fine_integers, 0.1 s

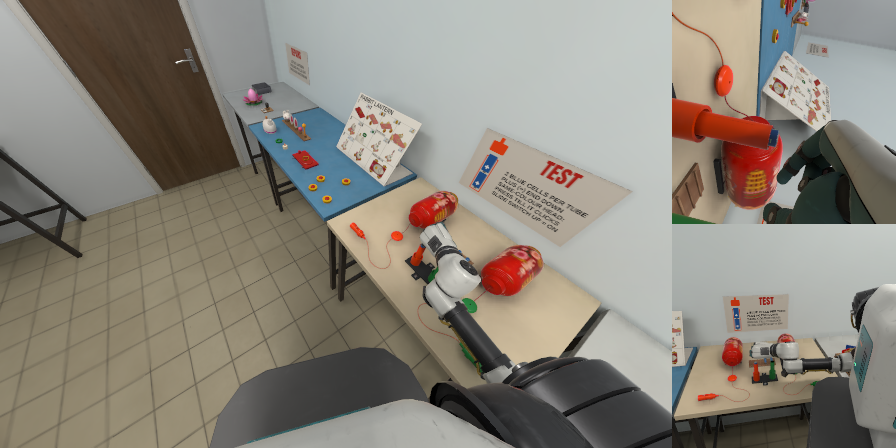R 433 -441 122, 45 -75 -49, 88 46 12, 10, tips 15 29 124, 15 65 126, 6 44 73, -10 40 65, -22 39 57. Base. Camera 73 -22 691, 64 -14 -75, -21 -98 0
43321,-44134,12168,11671,17780,-5386,1013,1504,2920,12439,1496,6503,12555,624,4364,7306,-1018,4002,6530,-2190,3939,5709,0,0,0

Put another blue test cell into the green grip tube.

44541,-46837,10332,13105,19329,-4978,1041,1516,2910,12439,1510,6466,12552,628,4366,7450,-1029,4015,6556,-2127,3942,5790,-3,2,0
